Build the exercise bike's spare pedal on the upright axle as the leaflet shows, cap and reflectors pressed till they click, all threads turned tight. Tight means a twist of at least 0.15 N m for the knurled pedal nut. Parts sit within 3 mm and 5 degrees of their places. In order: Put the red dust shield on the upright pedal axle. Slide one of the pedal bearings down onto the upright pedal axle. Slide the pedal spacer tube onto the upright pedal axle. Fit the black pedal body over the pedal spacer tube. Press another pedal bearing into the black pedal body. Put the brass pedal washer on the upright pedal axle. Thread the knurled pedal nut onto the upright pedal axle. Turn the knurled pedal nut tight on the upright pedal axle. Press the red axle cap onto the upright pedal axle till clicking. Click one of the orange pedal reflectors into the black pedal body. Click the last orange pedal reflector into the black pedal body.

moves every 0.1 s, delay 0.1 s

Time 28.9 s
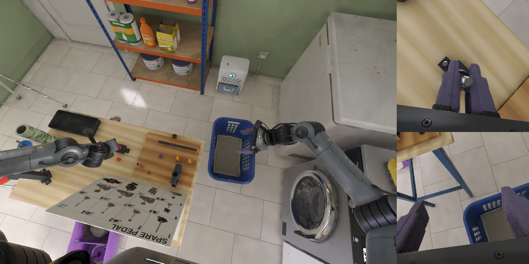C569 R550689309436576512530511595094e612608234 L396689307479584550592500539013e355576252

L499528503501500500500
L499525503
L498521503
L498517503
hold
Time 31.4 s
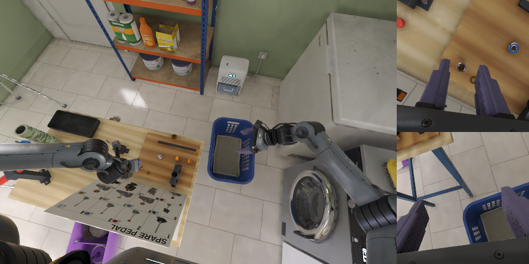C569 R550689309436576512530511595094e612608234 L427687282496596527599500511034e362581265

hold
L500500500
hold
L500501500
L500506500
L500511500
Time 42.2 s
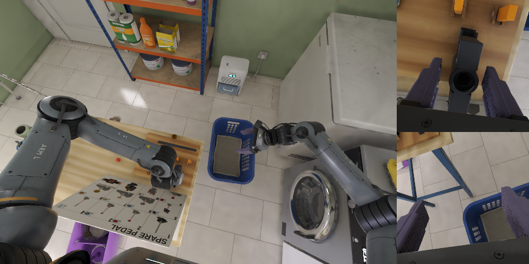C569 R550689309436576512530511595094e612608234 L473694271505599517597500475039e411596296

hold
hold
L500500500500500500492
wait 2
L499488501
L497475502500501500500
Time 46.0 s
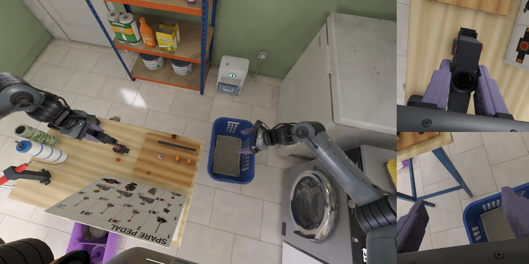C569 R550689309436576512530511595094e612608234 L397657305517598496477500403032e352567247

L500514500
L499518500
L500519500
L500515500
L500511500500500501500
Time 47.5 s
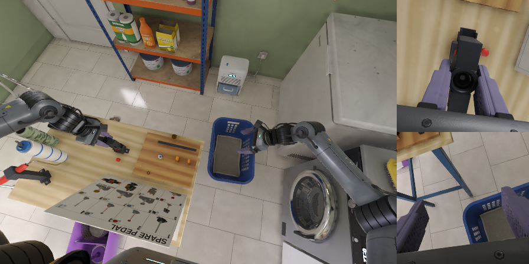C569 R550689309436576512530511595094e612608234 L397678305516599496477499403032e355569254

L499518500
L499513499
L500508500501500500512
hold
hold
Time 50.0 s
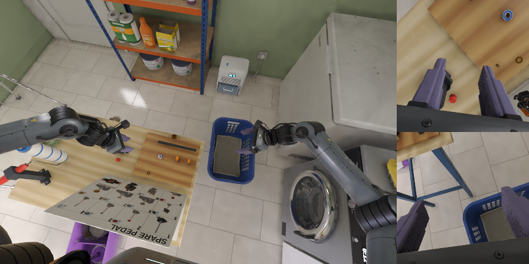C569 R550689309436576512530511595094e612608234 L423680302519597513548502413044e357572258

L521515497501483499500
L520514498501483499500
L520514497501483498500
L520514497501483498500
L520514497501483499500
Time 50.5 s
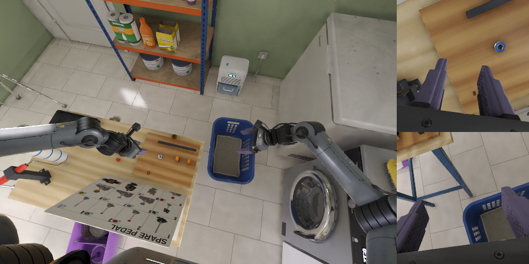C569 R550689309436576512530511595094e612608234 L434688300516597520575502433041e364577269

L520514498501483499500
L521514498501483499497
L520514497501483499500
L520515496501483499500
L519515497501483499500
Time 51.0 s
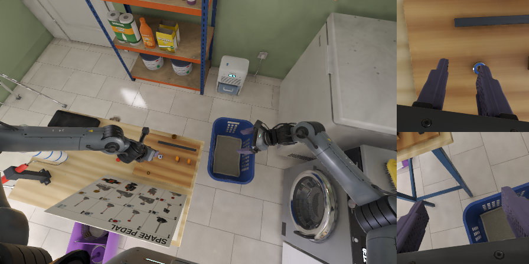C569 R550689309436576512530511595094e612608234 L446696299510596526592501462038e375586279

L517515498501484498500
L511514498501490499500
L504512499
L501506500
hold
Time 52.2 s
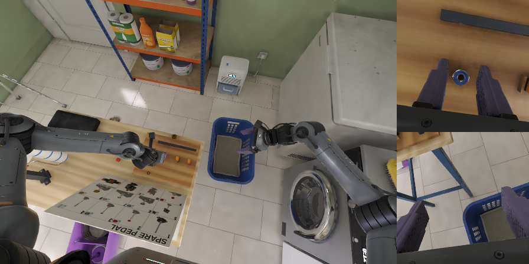C569 R550689309436576512530511595094e612608234 L451706298507596528597500476038e383593283

L500503501
hold
hold
L500500500499500500478
hold
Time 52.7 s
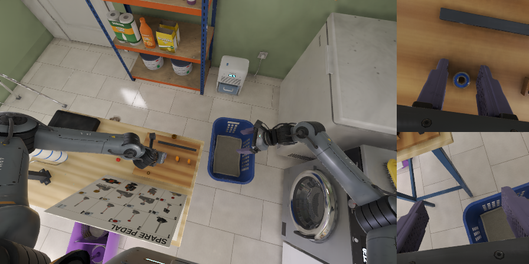C569 R550689309436576512530511595094e612608234 L451707298507596528597500476038e383593283

hold
L500500500
hold
hold
hold
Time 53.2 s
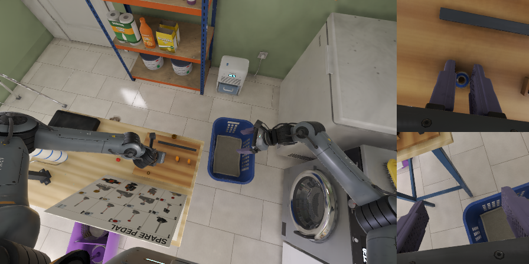C569 R550689309436576512530511595094e612608234 L451707298507596528597500476021e383593283

hold
L500489500
L500477500
L496465501
L492457502500499500500
L485457503500498500500
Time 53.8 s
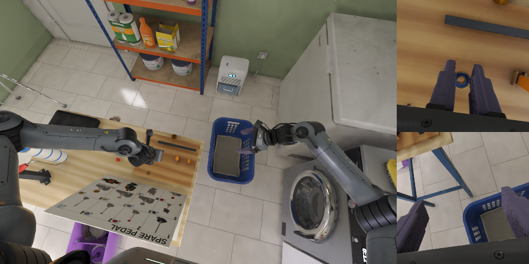C569 R550689309436576512530511595094e612608234 L449692298507596528597499477021e378586281

L478462504500496501500
L472468505500490501500
L466475507500485500500
L460481507500484500500
L455485508500484500500
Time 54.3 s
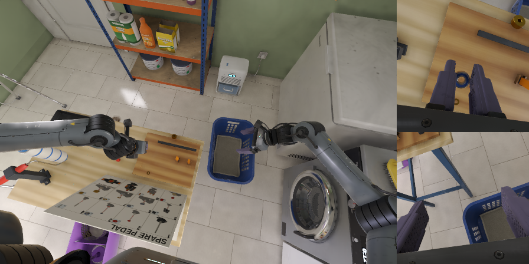C569 R550689309436576512530511595094e612608234 L432675301501596529600500497021e364576269

L453488509500484500500
L452489509500484500500
L453489508500484500500
L454490508500484501500
L459492507500486501500
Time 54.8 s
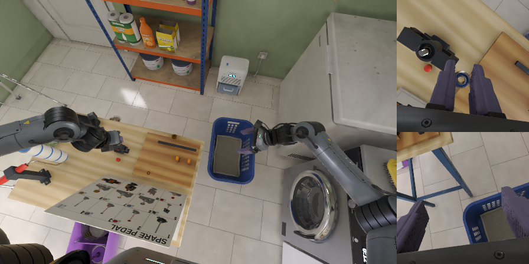C569 R550689309436576512530511595094e612608234 L406669306492596528596500528021e354570252

L467495506500489500500
L480501504500493500500
L491507502
L498506500
hold
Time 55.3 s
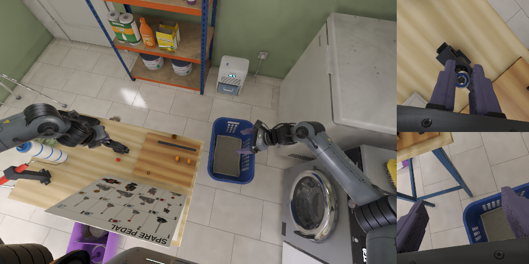C569 R550689309436576512530511595094e612608234 L396669308489596526592500539021e352569247

hold
hold
L500502500
L500505500499500500500
L500506500
L500505501
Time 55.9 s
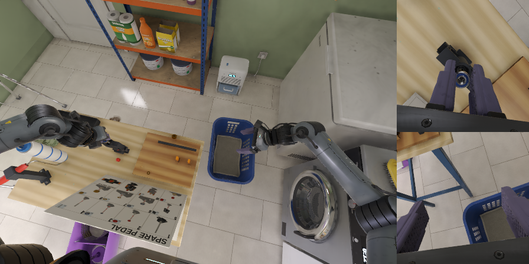C569 R550689309436576512530511595094e612608234 L396671308489596526592500538021e352570248

hold
hold
L500502500500500500510
L500502500500500500508
hold
hold
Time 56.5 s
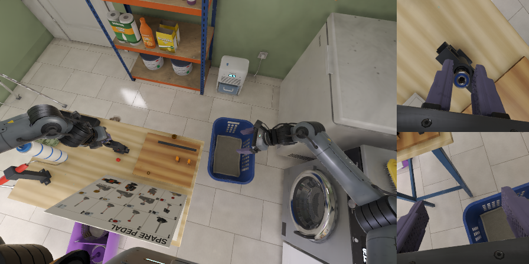C569 R550689309436576512530511595094e612608234 L396672308489596525592500538031e352570248

hold
L501495500498500499500
L501491498495500497500
L501494497490500496500
L501500495486500494500
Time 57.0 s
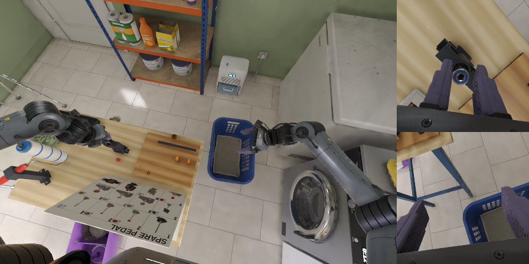C569 R550689309436576512530511595094e612608234 L396670307493598517592500538029e353569249

L503501496486500494500
L502501496488500495500
L501501498493500497500
hold
hold
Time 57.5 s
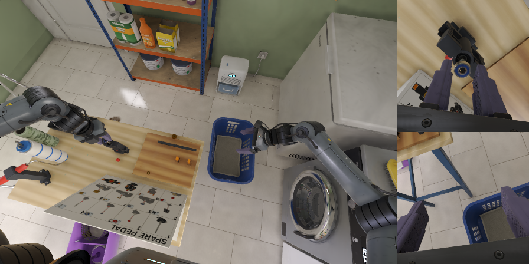C569 R550689309436576512530511595094e612608234 L397670305500600500592500538029e355570254

L500500500500500500483
hold
hold
hold
hold
hold
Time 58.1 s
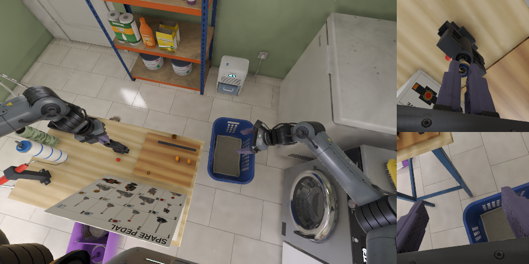C569 R550689309436576512530511595094e612608234 L397670305500600500592500538012e355570254

L500501500
L500504499e500497503
L500507498
L500509499
L501513498
L501519498
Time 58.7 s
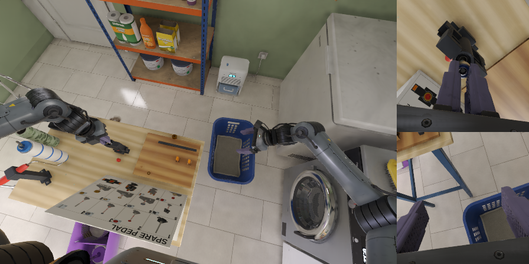C569 R551689311436576512530511595094e613608236 L398671307501600500592499538012e357569256

L500524497
L500524497
L501521497
L501519497
L501519496
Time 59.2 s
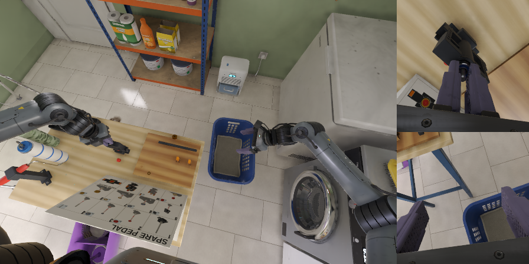C569 R551689311436576512530511595094e614608236 L399677307501600500592499538012e358571258

L501517496
hold
hold
L500502498
L501490499
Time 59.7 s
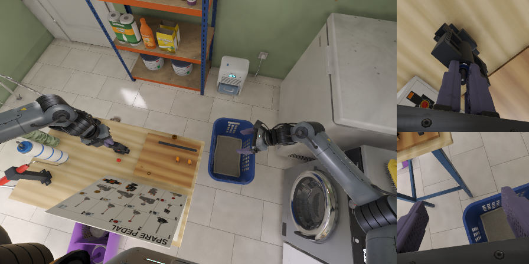C569 R551689311436576512530511595094e614608236 L399678307500600500592500538012e358571258

L505474497500501500500
L510466493500503500504
L523483484500508500500
L534505475500511500507
L539516470500512500500
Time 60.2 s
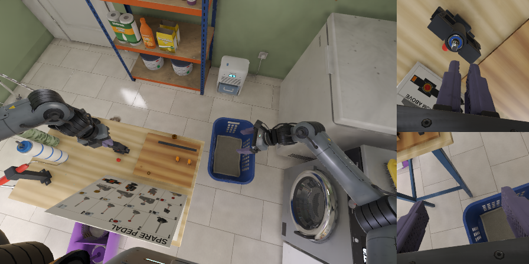C569 R550689309436576512530511595094e612608234 L407670298500600500596500528012e356570255

L538517470500513500510
L538517471499513500500e513508524
L537519472499513500503e518510528
L535523474500514500500e519514528
L532529475500513500500e523519528
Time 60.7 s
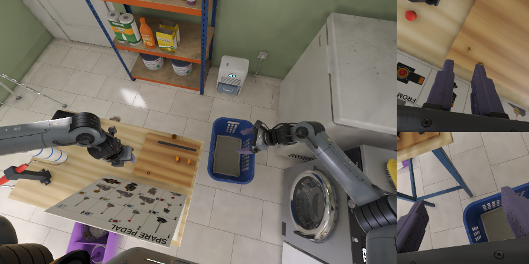C569 R550689309436576512530511595094e612608234 L427681282500600500600500503025e364576269

L526536480500509500500
L519541485500505499500
L511540491
L505534496
L502525499
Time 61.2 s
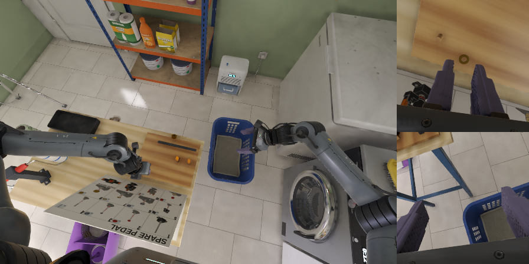C569 R550689309436576512530511595094e612608234 L437701275500600500600500494025e375588277

L500516500
L499507500
hold
L500500500
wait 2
L500503500
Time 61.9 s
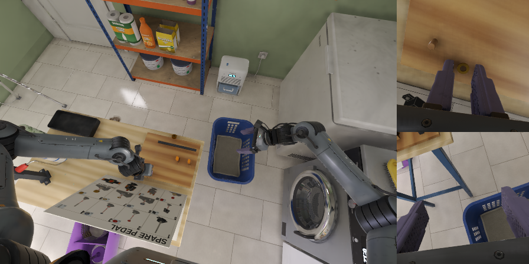C569 R550689309436576512530511595094e612608234 L437705275500600500600500494025e376591277

L500506500
L501506500
L500504500
L500502500
hold
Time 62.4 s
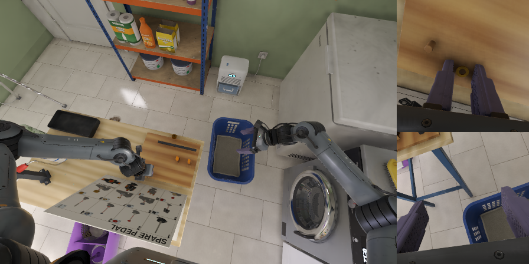C569 R550689309436576512530511595094e612608234 L437708275500600500600500494025e376592277

L500501500500500500486
hold
hold
hold
hold
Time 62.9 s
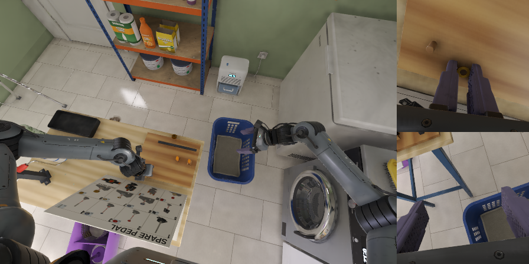C569 R550689309436576512530511595094e612608234 L437708275500600500600500494014e376592277

hold
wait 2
L500489500
L499475501e494485500
L494463505
L489456508
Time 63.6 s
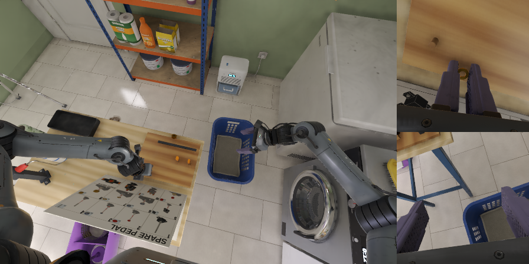C569 R550689309436576512530511595094e612608234 L436700275500600500600500494014e373586276

L482456513500499501500
L475461519500497501500
L469468524499497500500
L465474527499497500500
L463478529500497500500
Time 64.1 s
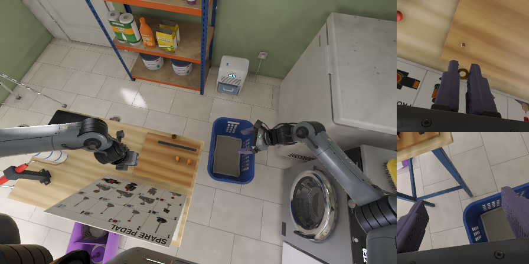C569 R550689309436576512530511595094e612608234 L423679285500600500600500497014e360573264

L462481529500497500500
L462482529500497500500
L463482529500497501500
L467488525500498501500
L474496520500498500500
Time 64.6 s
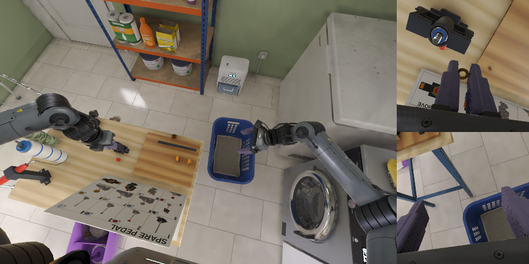C569 R550689309436576512530511595094e612608234 L404669299500600499600500503014e355569255

L484505512
L494510504
L499508501
hold
L500500500
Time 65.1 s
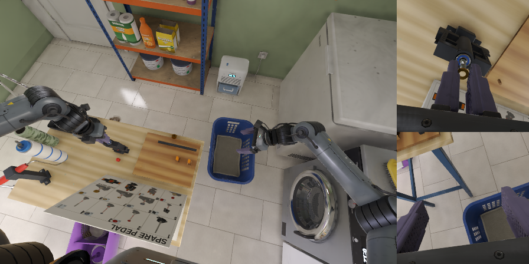C569 R550689309436576512530511595094e612608234 L397671305500600499600500504014e355570254

hold
hold
L500502501
L500504502
L501505502
L501504501
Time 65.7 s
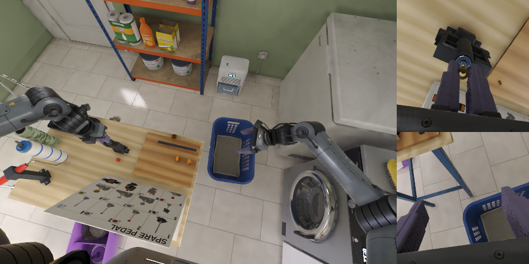C569 R550689309436576512530511595094e612608234 L397672306500600499600500504014e355570255

L500502500
hold
hold
L500507500
L500513500
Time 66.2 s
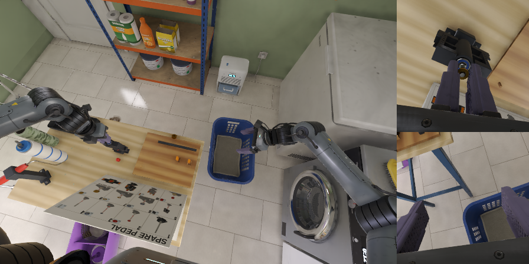C569 R550689309436576512530511595094e612608234 L397674306500600499600500504014e356570256

L500512500
L500508500500500500514e501499503
L500504500e501497503
L500501500
hold
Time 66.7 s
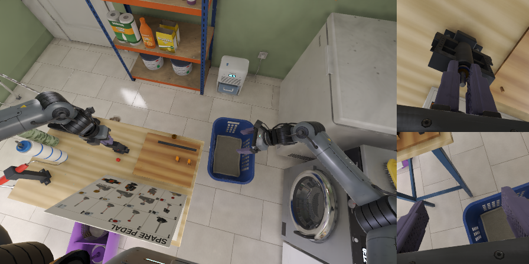C569 R550689309436576512530511595094e612608234 L397678306500600499600500504014e357571258

hold
hold
hold
hold
L501489500
L505479502
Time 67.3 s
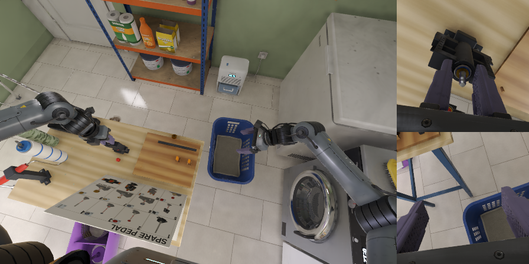C569 R550689309436576512530511595094e612608234 L397676306500600499600500504028e356570257

L519479507501501501500
L533485511501501501504
L542498513501502501500
L545510514501502502506
L545516514501502502500
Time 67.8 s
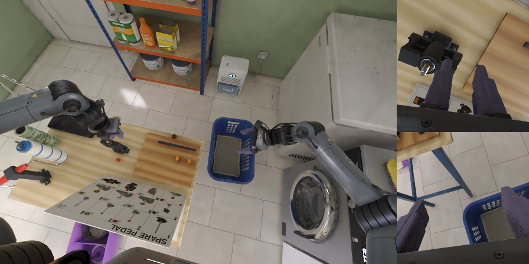C569 R550689309436576512530511595094e612608234 L415672312498600501600502502028e364571270

L545516515501502501509
L545516514501502501500e536509535
L546516514502502501500e539508533
L545516515502502501500
L545516514501502502504
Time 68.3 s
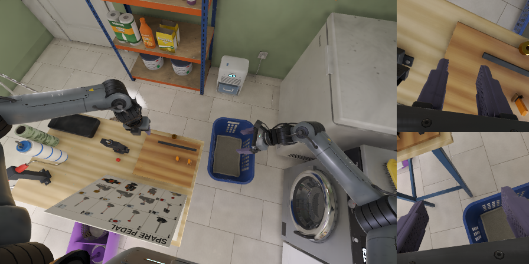C569 R550689309436576512530511595094e612608234 L440681320496600504600504498037e385577289

L545515514501502502500
L545516514502503501503
L542521512502503501500
L537525509502502501500
L525529504
